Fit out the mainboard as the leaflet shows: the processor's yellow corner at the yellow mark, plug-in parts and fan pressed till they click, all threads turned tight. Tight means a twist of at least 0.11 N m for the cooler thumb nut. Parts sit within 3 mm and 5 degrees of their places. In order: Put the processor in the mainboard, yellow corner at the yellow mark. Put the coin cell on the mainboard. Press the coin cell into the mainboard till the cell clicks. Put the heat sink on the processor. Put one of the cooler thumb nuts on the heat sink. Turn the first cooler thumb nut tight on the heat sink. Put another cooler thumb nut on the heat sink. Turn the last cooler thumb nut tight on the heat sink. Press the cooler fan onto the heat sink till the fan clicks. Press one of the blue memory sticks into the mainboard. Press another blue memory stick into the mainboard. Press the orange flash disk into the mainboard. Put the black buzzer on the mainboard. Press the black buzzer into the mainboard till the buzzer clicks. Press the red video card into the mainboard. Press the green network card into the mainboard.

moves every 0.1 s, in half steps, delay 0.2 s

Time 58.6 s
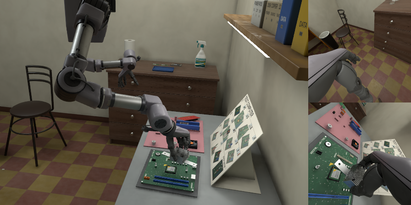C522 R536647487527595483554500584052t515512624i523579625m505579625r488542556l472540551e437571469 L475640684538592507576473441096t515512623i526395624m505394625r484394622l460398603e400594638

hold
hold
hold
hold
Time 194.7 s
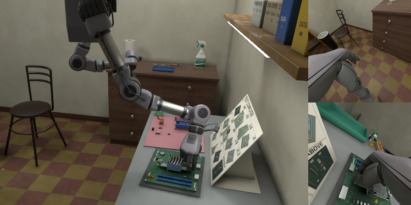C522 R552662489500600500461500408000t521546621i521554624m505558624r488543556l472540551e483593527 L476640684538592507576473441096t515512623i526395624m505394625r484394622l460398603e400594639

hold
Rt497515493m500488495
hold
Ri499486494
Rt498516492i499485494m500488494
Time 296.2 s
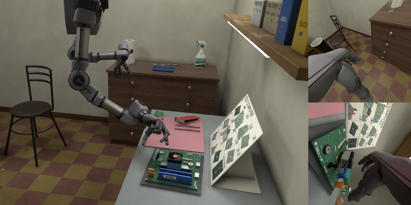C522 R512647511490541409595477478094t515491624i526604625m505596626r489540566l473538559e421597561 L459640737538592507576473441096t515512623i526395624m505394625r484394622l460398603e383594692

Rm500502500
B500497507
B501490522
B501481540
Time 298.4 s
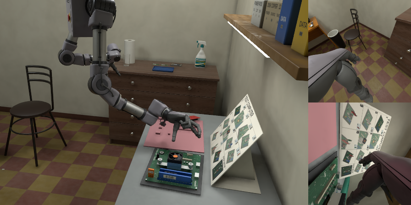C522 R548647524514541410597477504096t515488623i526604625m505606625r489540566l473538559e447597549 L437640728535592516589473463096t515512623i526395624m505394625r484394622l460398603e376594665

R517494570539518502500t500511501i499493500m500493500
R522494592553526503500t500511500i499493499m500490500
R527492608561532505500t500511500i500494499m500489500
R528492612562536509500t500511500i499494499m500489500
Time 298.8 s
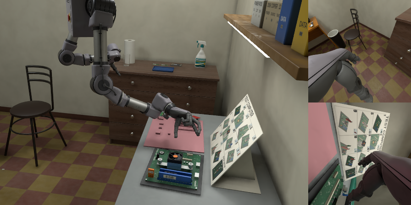C522 R551647537504562422597479487083t515500624i525595626m505599625r489540566l473538559e450599558 L437640728535592516589473463096t515512623i526395624m505394625r484394622l460398603e376594665

R528494612561538513500t500511500i499492500m500489500
R527496608558540517500t500511500i499490500m500489500
R527496608557542519500t500511500i499489500m500489500
R527498608557542520500t500510500i499489500m500489500
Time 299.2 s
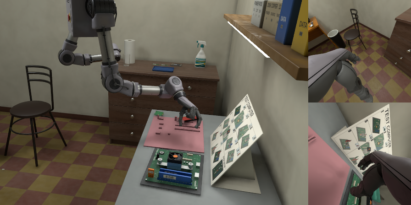C522 R555647561481589458590498456058t515513624i524585626m505585625r489540566l473538559e463600574 L437640728535592516589473463096t515512623i526395624m505394625r484394622l460398603e376594665

R527502608554540522500t500509500i499489500m500489500
R526508610553542528500t500509500i499489500m500489500
R526514610552542532500t500509500i499489500m500489500
R528520604547538533500t500508500i499494500
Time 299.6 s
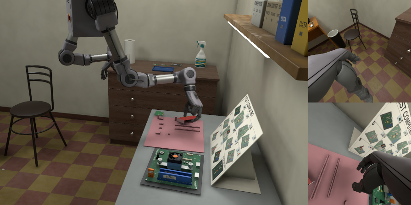C522 R560648585460592502571532438032t515524625i523572626m505571625r489540566l473538559e481594584 L437640728535592516589473463096t515512623i526395624m505394625r484394622l460398603e376594665

R520530577536528528500t500504500i499494500m500495500
R511536548522520518500t500499500i500498500m500499500
R503526521510510509500t500504499i500495499m500497499r500500499l500500499
Rt500501500i500498500m500498500r500499500l500500501
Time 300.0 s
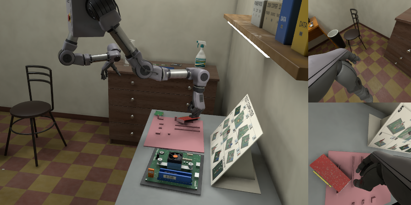C522 R564653603448578535548561437018t515531625i522563626m505563625r489540566l473538559e496585590 L437640728535592516589473463096t515512623i526395624m505394625r484394622l460398603e376594665

Rt500503499i500498499l500500501
Rt500506498i500497499m500497499r500500499l500500499
Rt499500500i500500501m500499500r500501500l500499500
Rt500498501i500501501r500500501l500499500
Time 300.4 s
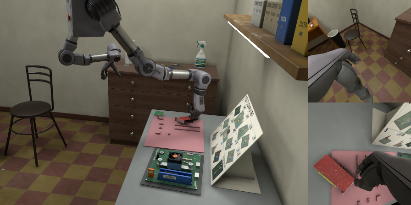C522 R564654604447576537547563437012t515534624i522560625m505561625r489540566l473538560e498584590 L437640728535592516589473463096t515512623i526395624m505394625r484394622l460398603e376594665

Rr500500501l500500501
R500502498m500501500
hold
hold
hold
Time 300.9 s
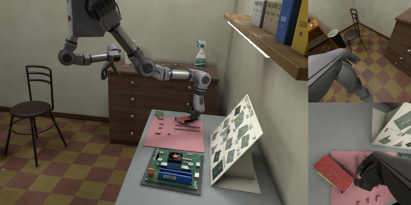C522 R564655604447577537547562437014t515532624i522561626m505561625r489540566l473537560e498584590 L437640728535592516589473463096t515512623i526395624m505394625r484394622l460398603e376594665

R497506503t500499500i500502500m500501500
R494512507499500498500
R488524516497500495500m500501500
R483534518495498495500
R483536516497498495500
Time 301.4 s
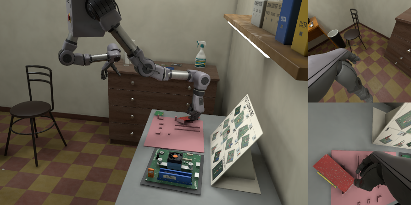C522 R563657605449578536548561437016t515531625i522563626m505562625r489540566l473537560e496585591 L437640728535592516589473463096t515512623i526395624m505394625r484394622l460398603e376594665

R489528510
R495522505499500498500
R496518501
R498514501
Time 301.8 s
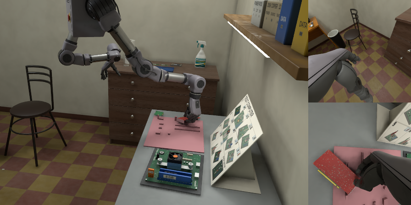C522 R560663608450580535550559436017t515531625i522563626m505562625r489540566l473538560e494586593 L437640728535592516589473463096t515512623i526395624m505394625r484394622l460398603e376594665

R498510500
hold
hold
hold
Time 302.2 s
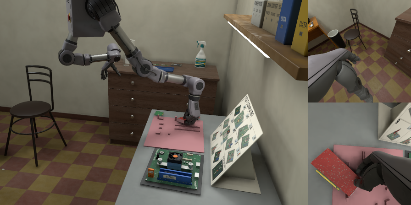C522 R560665608450580534550559436017t515531625i522563626m505562625r489540566l473538560e494586594 L437640728535592516589473463096t515512623i526395624m505394625r484394622l460398603e376594665

R500500502
R499500504501500502500
R497502505503502503500
R494504507505502503500
R492504506505500503500
R494504507503500505500
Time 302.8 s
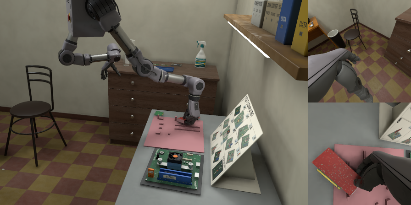C522 R560666609450579536549560437017t515531625i522563626m505562625r489540566l473538560e494586594 L437640728535592516589473463096t515512623i526395624m505394625r484394622l460398603e376594665

hold
R499502504501500502500
R498502501
hold
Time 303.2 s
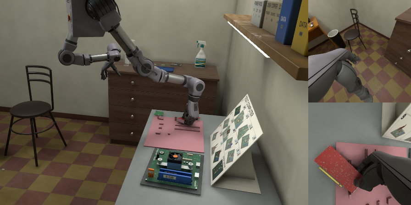C522 R559666610448577538547563438017t515531625i522563626m505562625r489540566l473537560e495585594 L437640728535592516589473463096t515512623i526395624m505394625r484394622l460398603e376594665

hold
Rt500502500i500497500m500499500
Rt500506500i499494500m500495500
hold
Rt500505500i499493500m500495500
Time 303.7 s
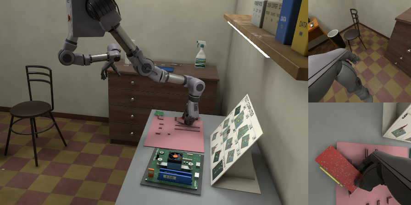C522 R558666610447576538547563438015t515532625i522562626m505562625r489540566l473538560e496585594 L437640728535592516589473463096t515512623i526395624m505394625r484394622l460398603e376594665

Rt500500499i499493500m500495500
Ri500498499m500495500
Rt500500499m500495500
Rt501504499i500496498m500500499
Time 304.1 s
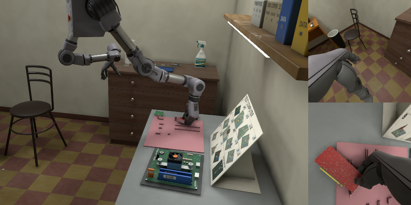C522 R558666610447576538547563438006t515534625i521555627m505555625r489540566l473538560e496585594 L437640728535592516589473463096t515512623i526395624m505394625r484394622l460398603e376594665

Rt501509498i499493499m500499498r500500499l500500498
Rt501513496i499491498m500497497r500500497
Rt501513496m500495498l500500497
Rr500500497
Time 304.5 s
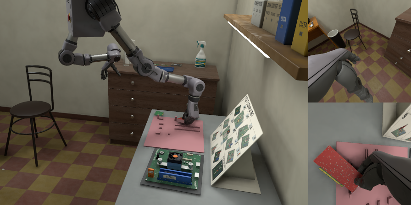C522 R558666610447576538547563438002t515536624i521552625m505553624r489540566l473538559e496585594 L437640728535592516589473463096t515512623i526395624m505394625r484394622l460398603e376594665

Rr500500497l500500498
Rt502513496l500500498
Rr500500497l500500498
hold
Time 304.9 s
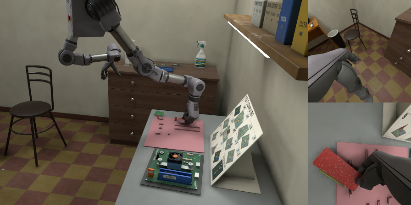C522 R558666610447576538547563438000t514536624i521551625m505552624r489540561l473538556e496585594 L437640728535592516589473463096t515512623i526395624m505394625r484394622l460398603e376594665

R498498501r500501497l500501498
R498496501
R497492503
R497486503r500501498l500501498
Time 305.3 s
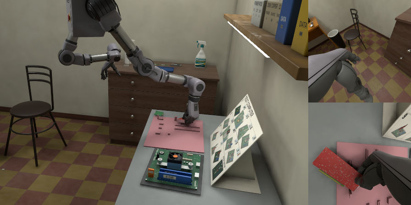C522 R558666610447576538547563438000t514537624i521551625m505552624r488541558l473538554e495585594 L437640728535592516589473463096t515512623i526395624m505394625r484394622l460398603e376594665

R497482505
R496482507i500494498m500495497r500501499
R494484507
R494484507i499493498r500501500l500501499
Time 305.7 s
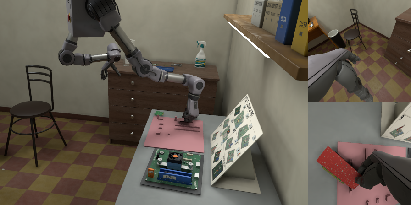C522 R558663611447576538547563438000t515538624i521552625m505553624r488542556l472539552e493586594 L437640728535592516589473463096t515512623i526395624m505394625r484394622l460398603e376594665

R497488505
R499492504
R500496502
Ri499492497m500497500
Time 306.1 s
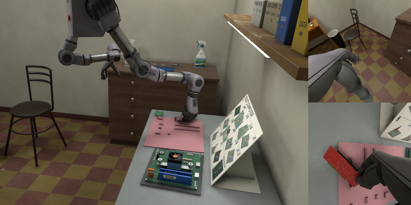C522 R557660612447576538547563438000t515539624i521552626m505551623r488543556l472540551e492587594 L437640728535592516589473463096t515512623i526395624m505394625r484394622l460398603e376594665

hold
hold
hold
hold
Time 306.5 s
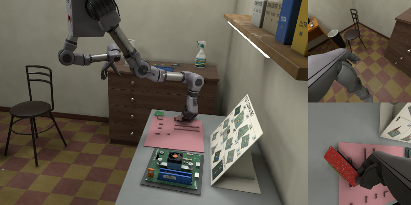C522 R556660612447576538547563438000t515539624i521552626m505550624r488543556l472540551e491587594 L437640728535592516589473463096t515512623i526395624m505394625r484394622l460398603e376594665

Rt502520492i499487495m500494497l500500501
Rt504530485i498482491m500490494
Rt504531485i498481491m500489494
hold
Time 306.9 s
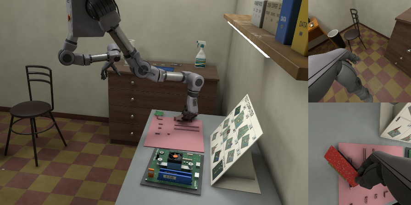C522 R557660612447576538547563438000t515539624i521551626m505550624r488543556l472540551e491587594 L437640728535592516589473463096t515512623i526395624m505394625r484394622l460398603e376594665

Ri498481491l500500499
R500498500
R502494500i498480491
R502488500
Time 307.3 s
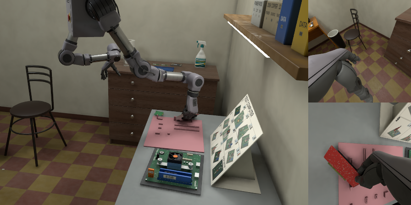C522 R556660612447576538547563438000t515540623i521551626m505550623r488543556l472540551e491587594 L437640728535592516589473463096t515512623i526395624m505394625r484394622l460398603e376594665

R502478499499500498500
R500472498497500495500
R500474498489498487500
R500474500480498481500
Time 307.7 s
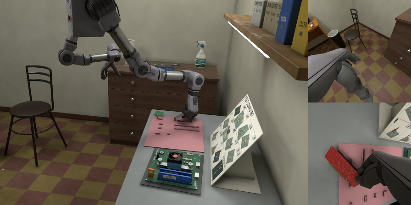C522 R557657612448577537548562438000t515540624i521552626m505550623r488543556l472540551e490588594 L437640728535592516589473463096t515512623i526395624m505394625r484394622l460398603e376594665

R500474502474496473500
R498478501472496470500
R498478501471496468500
R498478501471496468500
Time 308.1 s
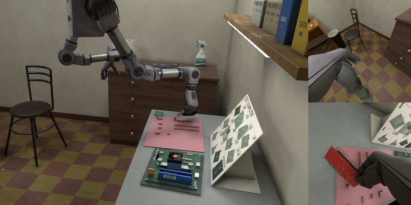C522 R557652612460588524557545431000t515540624i521551626m505550623r488543556l472540551e481591599 L437640728535592516589473463096t515512623i526395624m505394625r484394622l460398603e376594665

R498482501474496473500
R498490501484498483500
hold
hold
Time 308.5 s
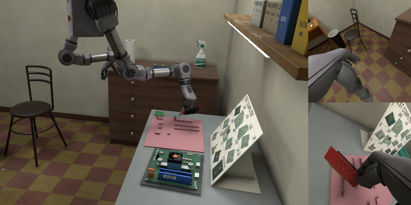C522 R557648611479598505565518427000t515540624i521551626m505550623r488543556l472540551e472593604 L437640728535592516589473463096t515512623i526395624m505394625r484394622l460398603e376594665

R502500499
Rt503530484i498480490m500490495
R500500498500498500500
R500498490501488496500
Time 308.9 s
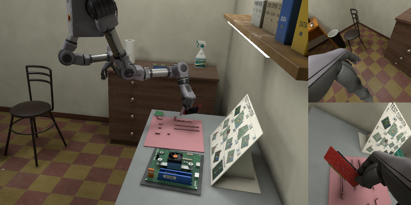C522 R558648611480598504565517426000t515540624i521551626m505550623r488543556l472540551e473593604 L437640728535592516589473463096t515512623i526395624m505394625r484394622l460398603e376594665

R501498478500474492500
R502498461501454486500
R501500447504438483500
R500498436505430479500
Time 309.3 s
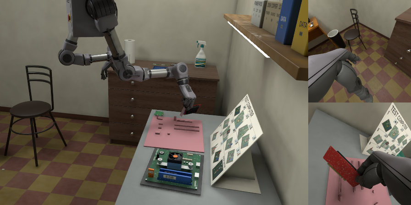C522 R558648608483598502575514435000t515540623i521551626m505550624r488543556l472540551e467596600 L437640728535592516589473463096t515512623i526395624m505394625r484394622l460398603e376594665

R501498432504426476500
R503496433504426476500
R504496435506426477500
R503496437506428477500
